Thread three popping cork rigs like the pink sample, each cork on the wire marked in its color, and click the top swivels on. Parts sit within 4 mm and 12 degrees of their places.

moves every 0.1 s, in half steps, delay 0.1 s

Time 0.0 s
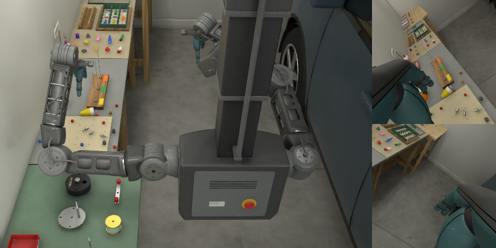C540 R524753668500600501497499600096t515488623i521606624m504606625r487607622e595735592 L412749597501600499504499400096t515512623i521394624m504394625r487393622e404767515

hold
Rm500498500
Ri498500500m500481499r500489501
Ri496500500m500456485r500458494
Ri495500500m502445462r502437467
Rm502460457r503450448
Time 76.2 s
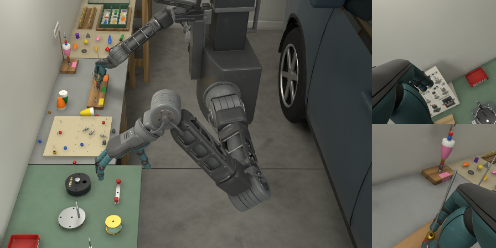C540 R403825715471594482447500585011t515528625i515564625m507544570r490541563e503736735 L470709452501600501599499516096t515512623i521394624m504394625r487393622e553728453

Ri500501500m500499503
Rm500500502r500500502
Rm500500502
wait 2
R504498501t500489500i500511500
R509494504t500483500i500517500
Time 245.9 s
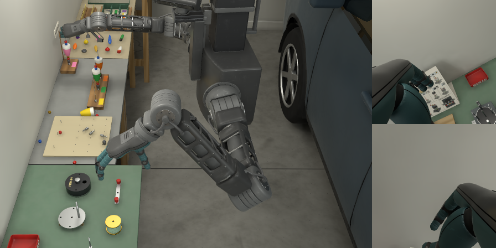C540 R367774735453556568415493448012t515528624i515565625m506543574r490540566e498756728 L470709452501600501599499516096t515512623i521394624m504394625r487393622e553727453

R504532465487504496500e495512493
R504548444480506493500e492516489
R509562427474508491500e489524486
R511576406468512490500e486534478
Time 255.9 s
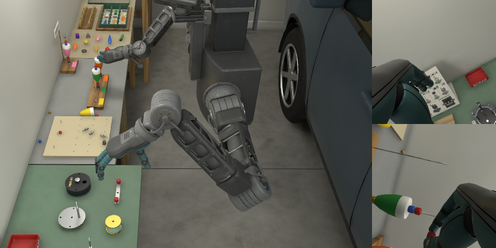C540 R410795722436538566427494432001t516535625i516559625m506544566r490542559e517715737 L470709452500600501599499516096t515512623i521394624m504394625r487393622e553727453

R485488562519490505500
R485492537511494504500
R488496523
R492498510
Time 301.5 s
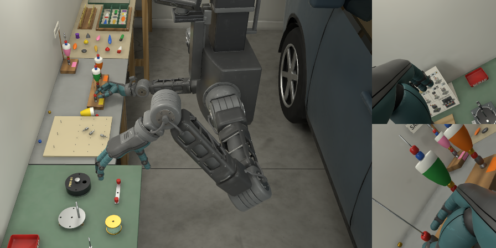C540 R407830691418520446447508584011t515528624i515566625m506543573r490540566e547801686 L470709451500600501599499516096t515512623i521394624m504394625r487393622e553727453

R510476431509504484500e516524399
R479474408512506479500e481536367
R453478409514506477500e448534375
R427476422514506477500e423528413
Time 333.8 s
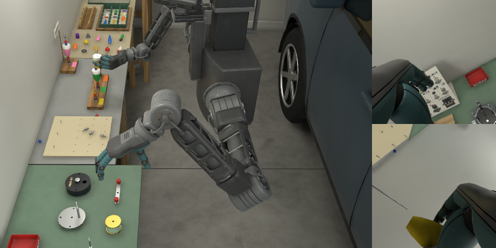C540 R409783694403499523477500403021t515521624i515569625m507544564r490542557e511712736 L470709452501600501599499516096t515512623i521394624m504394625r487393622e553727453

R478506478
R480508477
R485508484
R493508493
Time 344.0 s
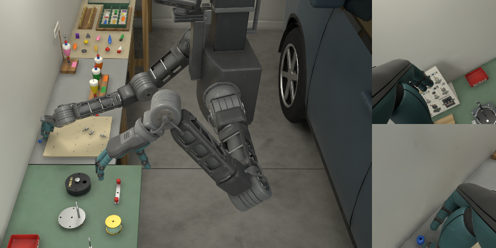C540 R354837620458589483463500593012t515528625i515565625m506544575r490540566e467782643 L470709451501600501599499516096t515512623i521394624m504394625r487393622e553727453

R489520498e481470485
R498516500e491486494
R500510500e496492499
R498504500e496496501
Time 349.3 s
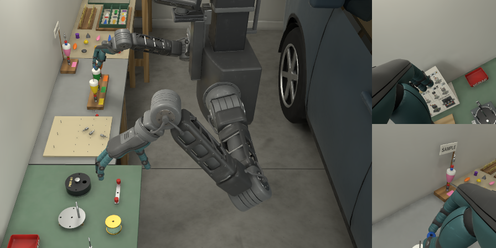C540 R406790692461589476447500585002t516534625i516559626m507544569r490541562e516781718 L470709452501600501599499516096t515512623i521394624m504394625r487393622e553727453

R484512489
R493510495
R500512498
R500514500e505498503
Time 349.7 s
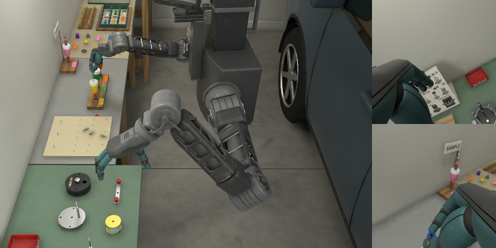C540 R403792690461589476447500585002t516534625i516559626m507544569r490541562e513782716 L470709451501600501599499516096t515512623i521394624m504394625r487393622e553727453

R500514500
R500512500
R500508500
R500504500
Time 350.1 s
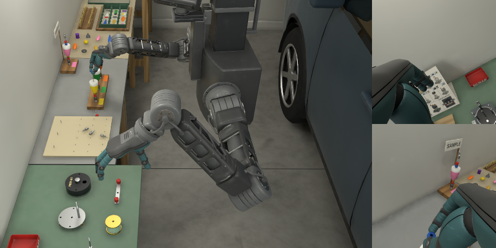C540 R403795689461589476447500585002t516534625i516559626m507544569r490541562e514782717 L470709452501600501599499516096t515512623i521394624m504394625r487393622e553727453

hold
hold
R500514500
R500530500
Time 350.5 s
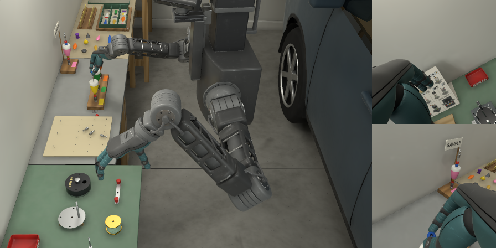C540 R403795690461589476447500585002t516534625i516559626m507544569r490541562e514782717 L470709452501600501599499516096t515512623i521394624m504394625r487393622e553727453

R502544500
R502548500
R500538500
R500524500
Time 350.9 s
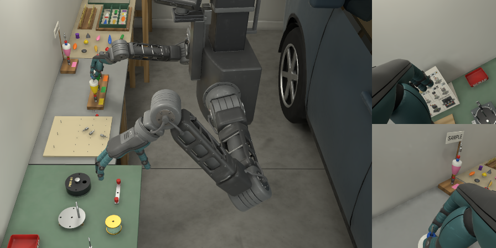C540 R403803690461589476447500585002t516534625i516559626m507544569r490541562e517784715 L470709452501600501599499516096t515512623i521394624m504394625r487393622e553727453

hold
hold
hold
Rt500503499i500498499
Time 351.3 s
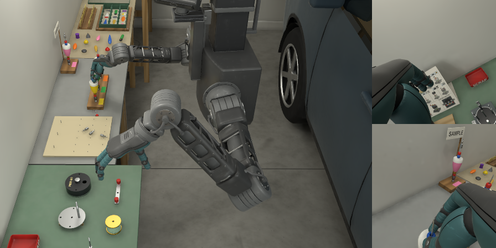C540 R403806690461589476447500585002t516534625i516559626m507544569r490541562e518785714 L470709452500600501599499516096t515512623i521394624m504394625r487393622e553727453

Rt499500500i500499500
Rt500498500i500502500
Rt500495500i500504500
Rt499493500i499507500m500500501r500500501
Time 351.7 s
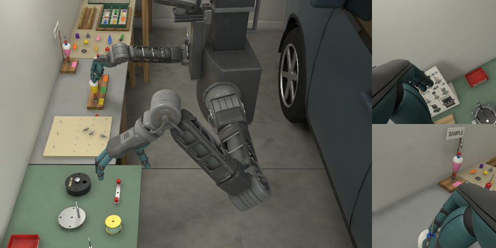C540 R403806690461589476447500585004t517533625i516560626m507544569r490541562e518785714 L470709452500600501599499516096t515512623i521394624m504394625r487393622e553727453

Ri499507500m500500502r500499503
Rt498495500i499506500
Rt499500500m500500502r500500503
Ri499502500m500500502
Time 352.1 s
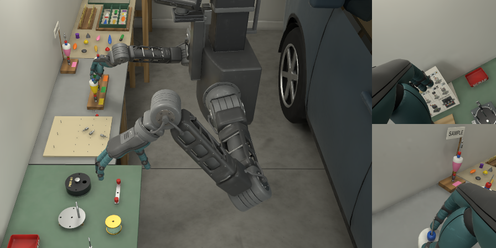C540 R403806690461589476447500585014t515526625i515567625m507544571r490540565e518785714 L470709452501600501599499516096t515512623i521394624m504394625r487393622e553727453

Ri500499500r500500501
Ri500498500m500500502
Ri500498500
hold
Ri500499500
R502500502t500505499i500497499
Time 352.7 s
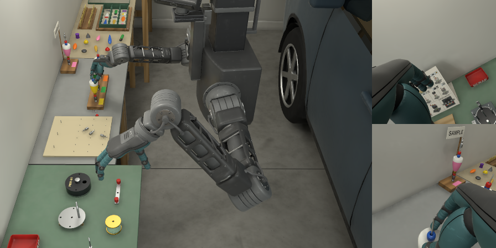C540 R403806690461589476447500585012t515528625i515566625m507544574r490540566e518785714 L470709452501600501599499516096t515512623i521394624m504394625r487393622e553727453

R507498503t500506499i500496499m500500498r500500498
R516498507502498500500t500501500i500499500m499500500r500500501e514490512
R524498510502492500500t500501500r500500501e528484517
R534502508504484497500t500498500r500500501e539478521
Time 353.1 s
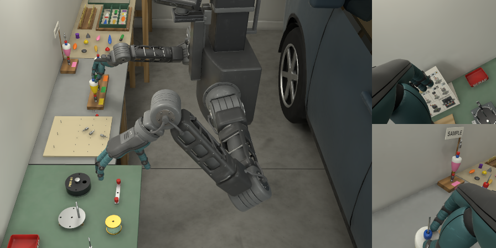C540 R406806690462589476446499584008t515531624i515564625m506544573r490540566e520784715 L470709451500600501599499516096t515512623i521394624m504394625r487393622e553727453

R541504501507474495500m500500501
R541510488509468494500
R536512475511466494500
R530514466511466494500
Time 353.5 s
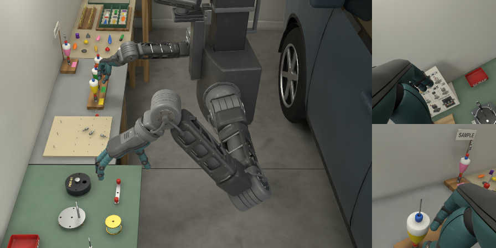C540 R414807690469592475431497573009t515530624i515564625m506543574r490540566e528779720 L470709452500600501599499516096t515512623i521394624m504394625r487393622e553727453

R521512459509466494500
R512510455509466494500e492472522
R505508450509464494500
R499508449509464494500
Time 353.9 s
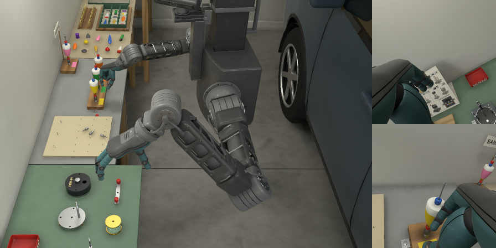C540 R418810681480595476415495553009t515530624i515564625m506543574r490540566e530774724 L470709451501600501599499516096t515512623i521394624m504394625r487393622e553727453

R491510451509466494500
R480512457509466494500
R467514467509466494500
R459518479509466494500
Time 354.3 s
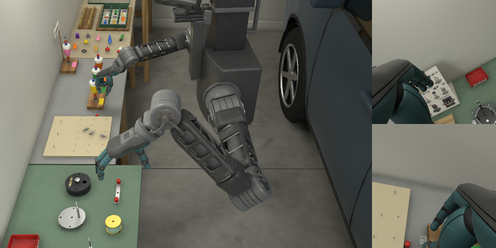C540 R416812671489597479405496530009t515530624i515564625m506543574r490540566e522769727 L470709451501600501599499516096t515512623i521394624m504394625r487393622e553727453

R457524488509466494500
R464526490509468496500
R475524488508474497500
R486522490506482497500
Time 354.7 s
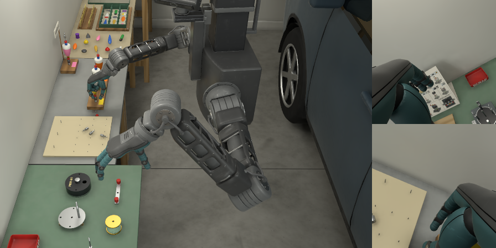C540 R408817669498599484400499507009t515530624i515564625m506543574r490540566e511768726 L470709452501600501599499516096t515512623i521394624m504394625r487393622e553727453

R492518491504488497500
R497512494
R500506498500498500500
R502502500
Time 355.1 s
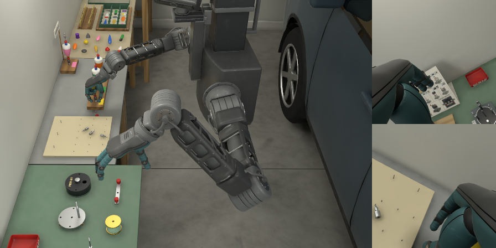C540 R407820667500599486400500499009t515530624i515564625m506543574r490540566e508769725 L470709452501600501599499516096t515512623i521394624m504394625r487393622e553727453

hold
hold
R500512500502500500500
R500526500504500501500
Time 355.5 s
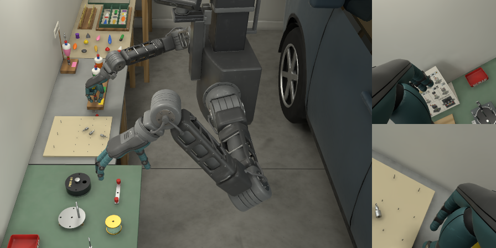C540 R407821667500599486400500499009t515530624i515564625m506543574r490540566e508769725 L470709452500600501599499516096t515512623i521394624m504394625r487393622e553727453

R500546500508500501500
R502560500512500500500
R502566498512498500500
R502564498512498500500
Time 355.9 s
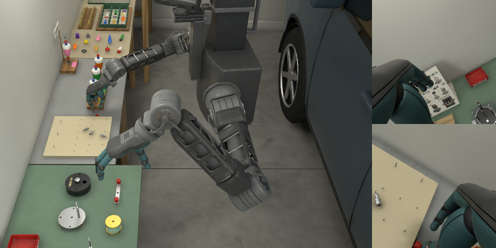C540 R407831667500600493400500499009t515530624i515564625m506543574r490540566e508773722 L470709452501600501599499516096t515512623i521394624m504394625r487393622e553727453

R502550498510500500500
R502536498508500501500
R500522498
R500512500
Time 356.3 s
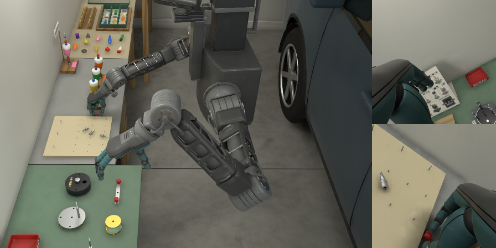C540 R408841667500600499400500498009t515530624i515564625m506543574r490540566e508779718 L470709451501600501599499516096t515512623i521394624m504394625r487393622e553727453

R500504500
hold
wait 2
Rt500505500i500495500
hold
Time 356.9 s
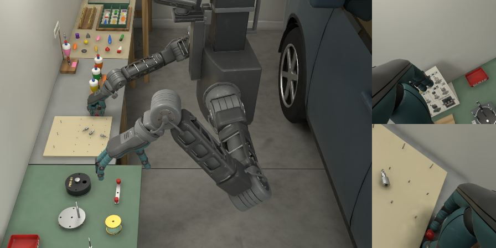C540 R408842667500600500400500498009t515530624i515564625m506543574r490540566e508779717 L470709452501600501599499516096t515512623i521394624m504394625r487393622e553727453

Rt500505500i501495500
R500502500t500505500i501495500
Rt500502499i500498499
Rt500503499i500497499m500500498r500500498
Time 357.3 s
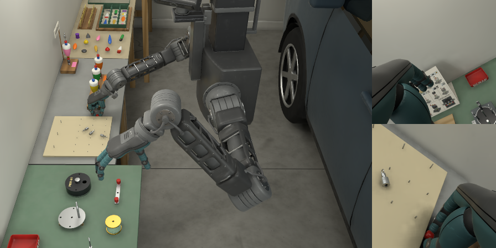C540 R407842667500600500400500498003t515534625i516560626m506544574r490540566e508779717 L470709452501600501599499516096t515512623i521394624m504394625r487393622e553727453

Rm500500497r500500497
R500500500t500505499i500496499m500500497r500500497
Ri501496499m500500497r500501498
hold
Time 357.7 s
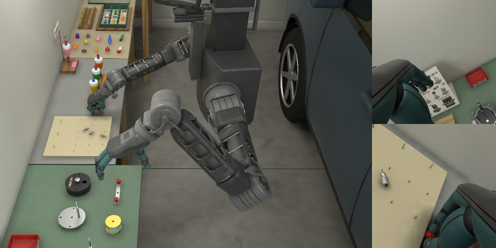C540 R407842667500600500400500498002t515534624i516559626m506544572r490540563e508780717 L470709452500600501599499516096t515512623i521394624m504394625r487393622e553727453

hold
R498494498t501508498i501492498m500500499r500500499
R497484496t502512496i502487496m500500497r500500497
R502466498t502513496
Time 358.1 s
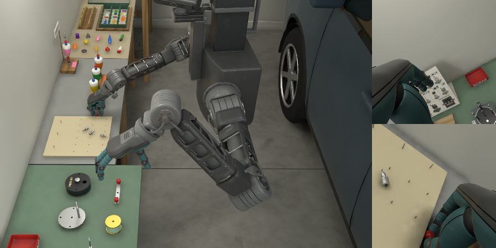C540 R407841667500600500400500498002t515535624i516559626m506544570r490541562e508779717 L470709452501600501599499516096t515512623i521394624m504394625r487393622e553727453

R508454501500502502500t502514495i502487495m500500497r500500497
R526448509493504505500m500500497r500501497e523460536
R542450517484508511500t502513496m500500497
R545462522479510516500m500500497r500501498
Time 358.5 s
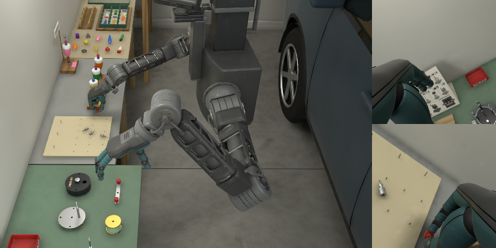C540 R409833667498600498400498500001t515536624i516558625m506544566r490541558e510775721 L470709451500600501599499516096t515512623i521394624m504394625r487393622e553727453

R537474522473512519500
R530480521471514520500
R527484525471514520500
R524488530471514522500t503514495i501489496m500501499r500501499
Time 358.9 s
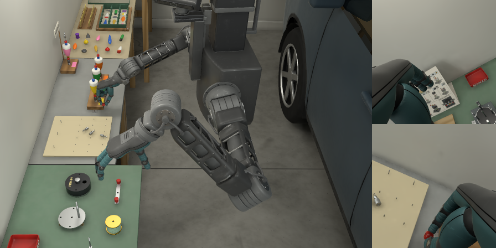C540 R417826671484597480401486509001t515535624i517557625m506544563r490542556e523767728 L470709452500600501599499516096t515512623i521394624m504394625r487393622e553727453

R521490535471514522500
R519492537471514522500t501507498i501493498
R516492540471514522500t500507498i501493498
R510494533477512517500t499499502i500501502m500498512r500497511
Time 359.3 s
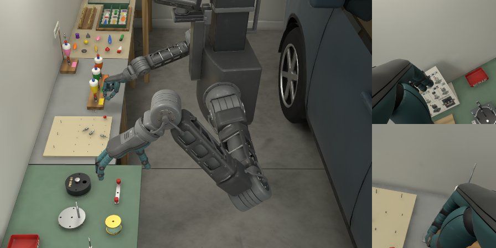C540 R421823677468587463406475523000t516541622i517552624m506545562r490543555e541769725 L470709451500600501599499516096t515512623i521394624m504394625r487393622e553727453

R503496516t499500502i499501502
R498498502496502503500t500502501i500499501r500498508
Rt500503499i500497499
Rt501509497i502491497m500501499r500500499
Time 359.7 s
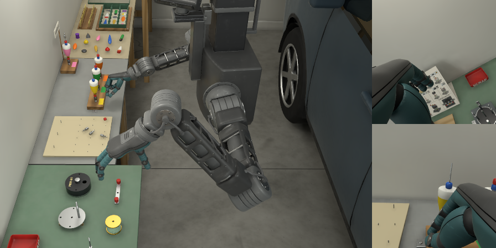C540 R421822681459580456409471531000t515540625i516554626m506543574r490540566e548771722 L470709452500600501599499516096t515512623i521394624m504394625r487393622e553727453

R500500500t501511496i502489496m500500497r500500497
Rt501507498i501493498
R502500498500502500500t501501499i500500499m500499499r500500499
R503502493500506498500t500492500i499508500m500500502r500500502
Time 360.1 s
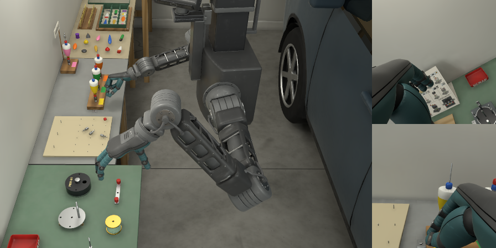C540 R421822681459580456409471531000t515541624i517552626m506543572r490540563e548771722 L470709452501600501599499516096t515512623i521394624m504394625r487393622e553727453

R504504487499510494500t500487500i498513500r500500503
R503504483501516492500m500501502
R506506477502524487500i499507500
R508508468501530486500
